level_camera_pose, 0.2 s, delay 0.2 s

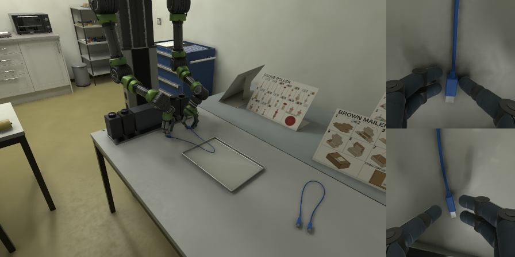R -123 710 1151, 0 100 0, -47 0 -88, 22, tips 0 -20 146, 12 19 146, -12 19 147. L 0 742 1264, 0 100 0, -90 0 -43, 21, tips 0 20 145, 12 -19 146, -12 -18 146. Base. Camera 1479, 1 51 86, 100 -3 0
R469677538500600500453500412022t500500500i500500500m500500500 L500686566500600500410500457021t500500500i500500500m500500500 B500500500

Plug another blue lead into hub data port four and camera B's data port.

Ri500500501 L500686566500600500410500457014t500496500i500504500m500504500
